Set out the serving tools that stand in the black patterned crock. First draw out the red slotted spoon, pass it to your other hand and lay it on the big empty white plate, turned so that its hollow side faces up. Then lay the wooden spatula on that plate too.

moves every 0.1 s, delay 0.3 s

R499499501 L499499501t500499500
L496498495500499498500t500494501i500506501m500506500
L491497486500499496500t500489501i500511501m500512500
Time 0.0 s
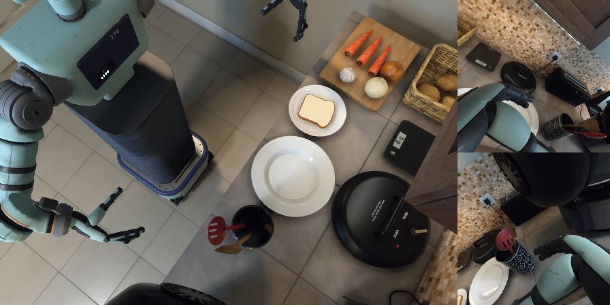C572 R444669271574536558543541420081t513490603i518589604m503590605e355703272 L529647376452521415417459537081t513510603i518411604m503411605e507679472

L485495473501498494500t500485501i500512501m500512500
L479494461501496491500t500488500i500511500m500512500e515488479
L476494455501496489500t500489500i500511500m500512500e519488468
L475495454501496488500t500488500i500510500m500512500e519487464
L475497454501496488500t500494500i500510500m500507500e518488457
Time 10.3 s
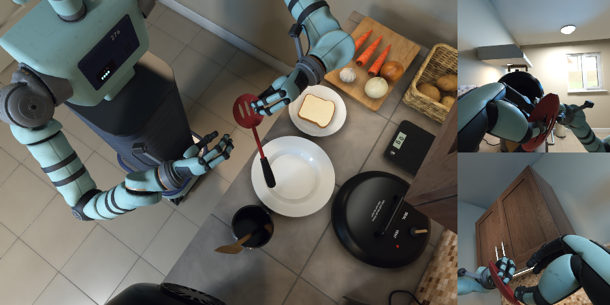C572 R493649306566502575559436450029t513518604i518560605m503560605e400715283 L513645324416551480510550586000t514466604i518455605m502457604e515634414

R503502510502505495500t500502500i500498500m500499500
R505505515503508494500t500499500i500501500
R508504519503508494500t500497501
R513501521502505496500
R515499519501503498500e516503519
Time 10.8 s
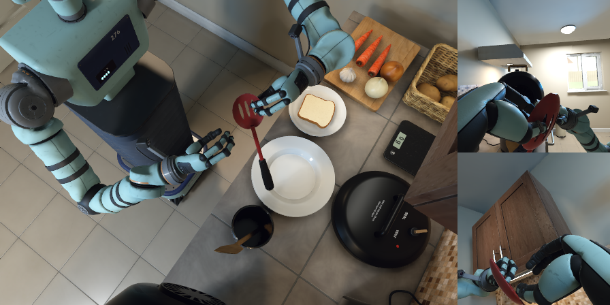C572 R495650309570497571553435446024t513522604i518557605m503559605e401719287 L513645324416551480510550586000t513465604i518454606m502456604e515634414

R514498515e513498510 Lt503470483m502507496
R510497510e511497506
R505497506
R502498504 Lm500509494
hold
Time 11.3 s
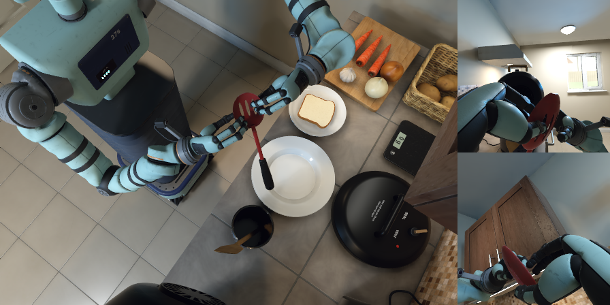C572 R503651318575491566545434440027t513519605i518559605m503559605e409724302 L513645324416551480510550586000t513465604i518454606m503456604e515634414

hold
Rt500504500i500498500m500497500 Lt504471483m502508496
Rt500506500i500496500m500495500
Rt500506500i500496500m500495500 L498499500
Rt500505500i500496500m500495500 Lm500510494
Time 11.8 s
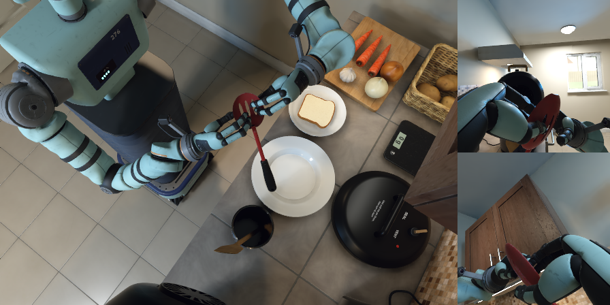C572 R504651319575491566545434440027t513519605i518559605m503559605e412724303 L513645324416551480510550586000t513465604i518455605m502456604e515634414

Rt500505500i500496500m500495500
Rt500505500i500496500m500495500
Rt500505500i500495500m500495500
Rt500505500i500495500m500495500
Rt500505500i500495500m500495500
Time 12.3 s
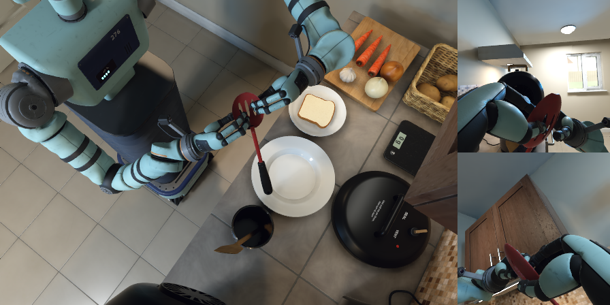C572 R504651319575491566545434440012t513528605i518553605m504551605e412724303 L513646324416551480510550586000t513465604i518455605m505456604e515634414

Rt500503500i500495500m500495500
Rt500500499i500495500m500499500
Rt500509497i500496498m500498498
Rt502522491i499489495m500494496
Rt504533483i498482490m501490494
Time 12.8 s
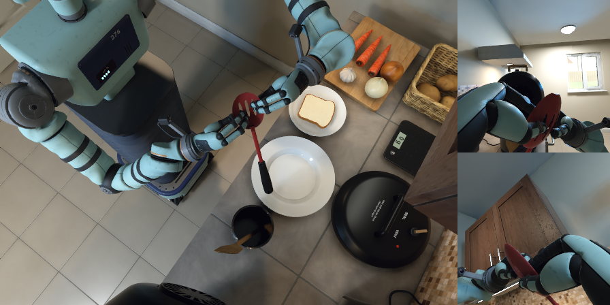C572 R504651319575491566545434440002t513531605i518547606m503545606e412724303 L513646324416551480510550586000t513465604i518455605m505456604e516634414

Rt505534480i498480489m501488494
hold
hold
Rm499487493 Lt502484493i499512495m499506497
Lt500499500i500500501m500500501
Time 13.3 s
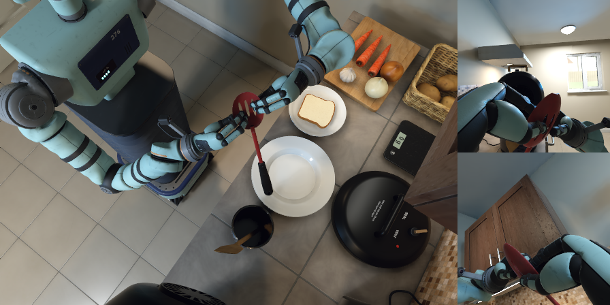C572 R504651319575491566545434440000t514534605i518545605m505545605e412724303 L513646324416551480510550586000t513465604i518455605m505456604e516634414

Lt500501500i500499500m500499500
Lt500500499i499499499m501498499
Rt503533481i498479489m503491495 Lt500500499i500498499m501497500
Lt500500499i500497499m501496500
Lt499506500i500492500m500492501
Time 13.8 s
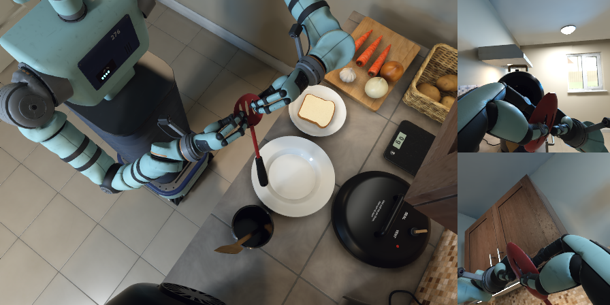C572 R504651319575491566545434440000t514535604i518546605m501543604e412724303 L513646324416551480510550586001t514469605i518453607m505456605e516634414

Lt499506500m499493501
Rt501531482i498478488 Lt499506500m498495501
Lt499502500m498497500
L501496501t500504500i500496500m498495500
L507493503t500505500i500494500m499493500
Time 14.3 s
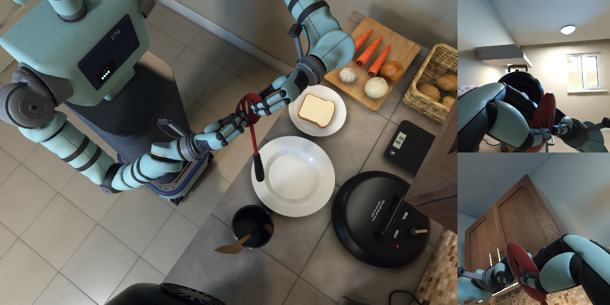C572 R504651319575491566545434440000t516535604i518546605m505543605e412724303 L513646324416551480510550586016t513476604i518446605m506447605e516634414

R499500500 L516489506
R501503501498500500500 L526484511500499499500
R505509503495501501500t500531482 L531484520499497498500t500504500i500497500m500497500
R510519504490502502500 L530490531498495497500t500509500i500492500m500492500
R514527507485501502500 L527497541498492495500t500513500i500487500m500487500
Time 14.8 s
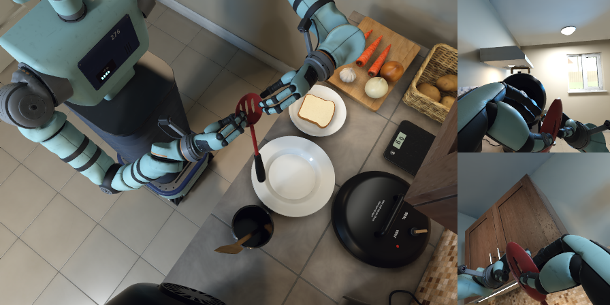C572 R504651319575492566545434440000t515535604i518546605m505543605e411724303 L519642326417551480510550586029t513481604i518440605m503440605e515634412

R516531508483501503500 L524502548497490494500t500517500i500484500m500483500
R518532508482501505500 L521505552497490494500t500518500i500483500m500482500
R518531508482500505500 L520507552497489493500t500516499i500487500m500484500
R518531507482499505500 L520507551497489493500t500510498i500491498
R518531506482498506500 L520506550497490493500
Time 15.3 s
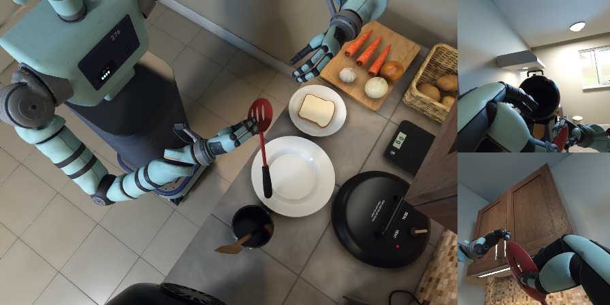C572 R512666322576511564547423456000t515535604i518546605m505543605e408721294 L535640345425557466502553585061t512497605i518424606m503424605e517634425

R518530506482498506500t499531482 L521506549497490493500
R518529506482498506500 L520507549497489493500
R518528507482498506500 L517506544498491494500e490502526
R518528508482497505500 L513503534499493495500
R518528507482497505500 L507501520499496497500
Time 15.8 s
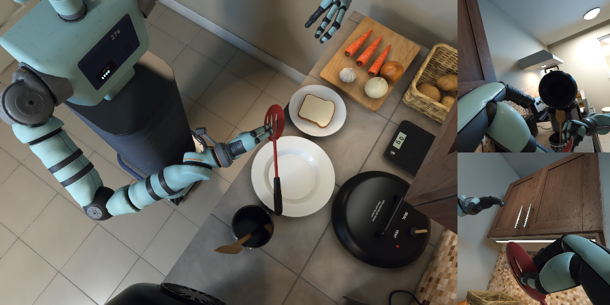C572 R522683326573537558555419482000t515535604i518546605m505543605e412707282 L547645370440562450493558581081t513510603i518415605m503411605e514635451

R518527506483497506500 L501500507
R518527506483496506500
R517527507482496506500 L498498499
R517526508482497506500
R517526508483497506500
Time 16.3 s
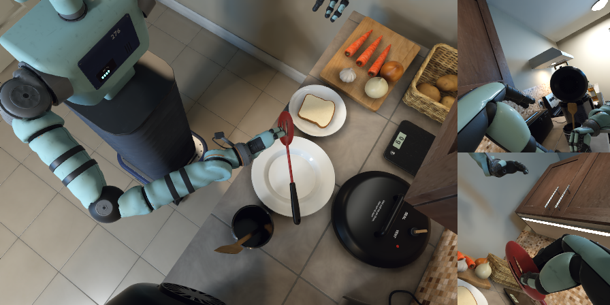C572 R535703330564563544564425515000t515535604i518546605m505543605e423690278 L555647386451564441488562578081t512510603i518415605m503411605e510636461

R515523507484496505500
R512518505486497504500
R508512503490498503500
R504507502494499502500
R501503501496500501500
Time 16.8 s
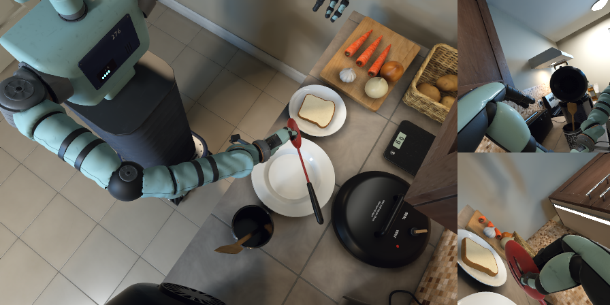C572 R545718333554580526569440541000t514535604i518546605m505543605e439671289 L555647386451564442488562578081t512510603i518415605m503411605e510636461

hold
hold
Rt499531482
hold
hold
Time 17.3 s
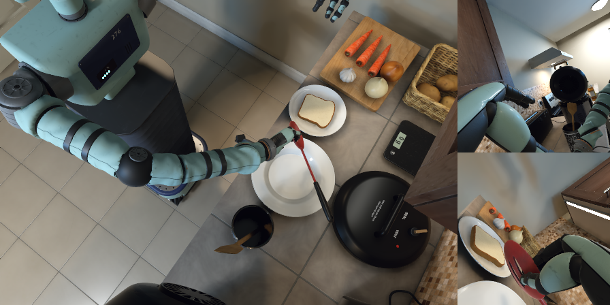C572 R547722333551584520570446547000t514535604i518546605m505543605e445667296 L555647386451565442488561578081t512510603i518414605m503411605e510636461

hold
R496498500 L497498499
hold
R497498499 L497498499
hold
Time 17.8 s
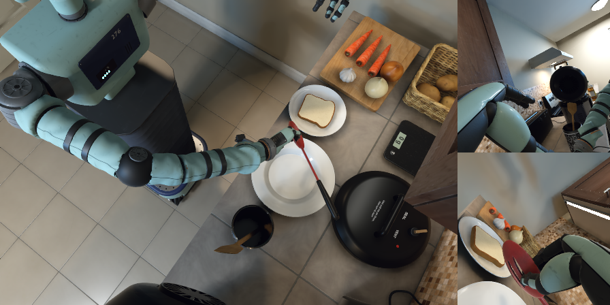C572 R547722334551584520570446547000t513535604i518546605m505544605e445667296 L555647386451564442488561578081t512510603i518414605m503411605e510636461

Li500497499
hold
hold
hold
hold
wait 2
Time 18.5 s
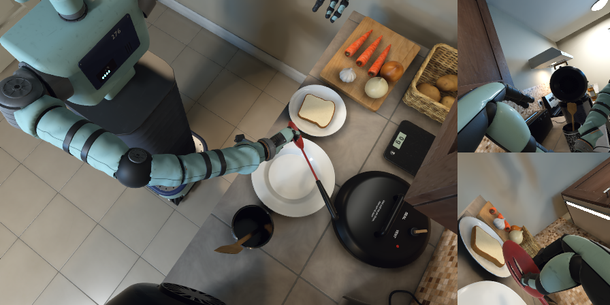C572 R547722333551584520570446547000t513535604i518546605m505544605e444667296 L554647386451564442488561578081t512510603i518412605m503411605e510636461

hold
hold
hold
hold
hold
hold
hold
hold
hold
hold
hold
hold
hold
hold
hold
hold
Rt500530483i498478488
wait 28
Rt501530483i498478487m499489493
R497499500
R497503500502501498500
R497508499505502497500i498480489m497487492
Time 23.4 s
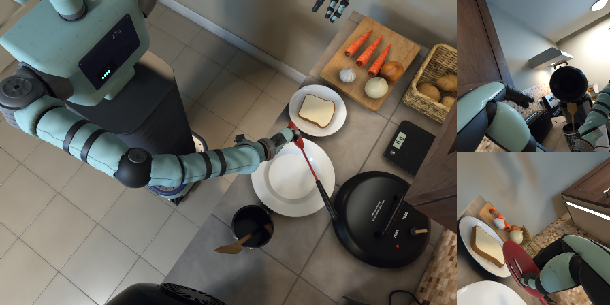C572 R547722333551584520570446547000t513535604i518546605m505544605e444667296 L554647386451564442488561578081t512510603i518412605m503411605e510636461

R497514498508504495500
R497518498509506494500
R497517498507505495500t503530483m500489493
R497514499505503496500
R498510500i498479488m501491495
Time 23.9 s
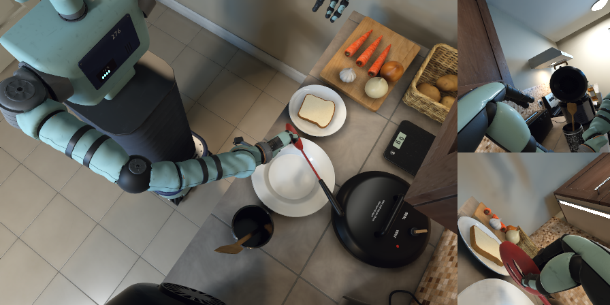C572 R546727333556579524569439538000t512535604i518545605m504544605e442677294 L554647386451564442488561578081t512510603i518412605m503411605e510636461

R498507500m502493497 L498498500
R498505501
R498502500t502523490i498485493m502495498
Rt500507498i499496498m500498499
Rt500499500i499501500m500500499
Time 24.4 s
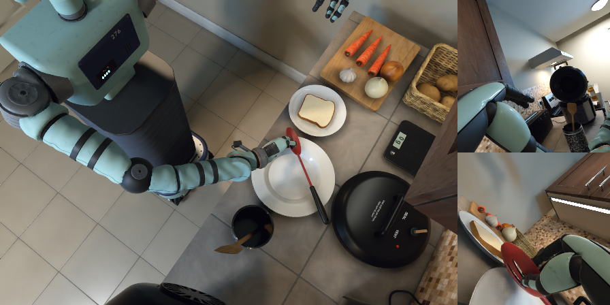C572 R546734333561575527568434532000t512535604i518545605m502544605e439689297 L554647386451564442488561578081t512510603i518412605m503411605e510636461

R497498500t500499499i499502500m499501499
Rt500499499i500502500m499501499
Rt500499500i500503500m499502500
R498498500t500494500i499507500m500507500
Rt501491500i499509501m501510501
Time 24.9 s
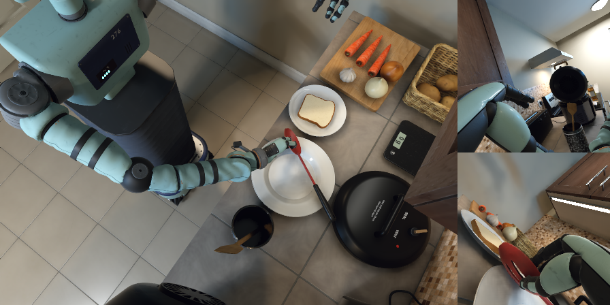C572 R546735333561575527568434532002t512532605i518546605m501546605e439689297 L554647385451564442488561578081t512510603i518412605m503411605e510636461

Rt501493500i500506501
Rm502504501
Ri500501500m502501500
hold
hold
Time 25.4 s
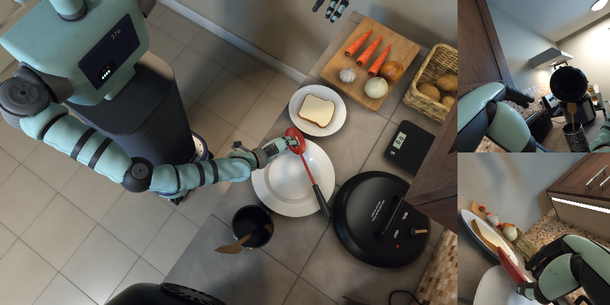C572 R546735333561575527568434532019t512524605i518555605m502555605e439689297 L554647385451564442488561578081t512510603i518412605m503411605e510636461

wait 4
R495495499
R492490498
R488482496
R484475494t500498500i500502500m500502500
R481468492503500499500t500496500i500504500m500504500
R478466489506500499500
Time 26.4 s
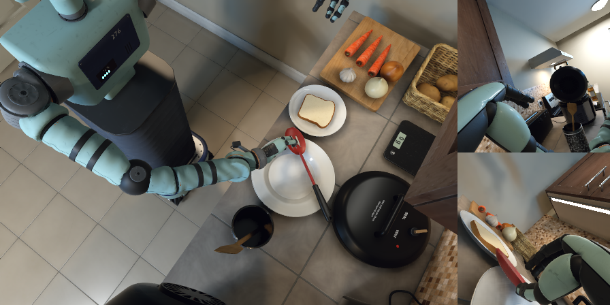C572 R545733332561575527568434532020t513523605i518556605m503556605e438689295 L554647386451564442488561578081t512510603i518412605m503411605e510636461

R475471486510501498500
R473478484514501496500
R472485482517501496500e471511482
R472488481519502496500e470512485
R472490481519502496500e471512488
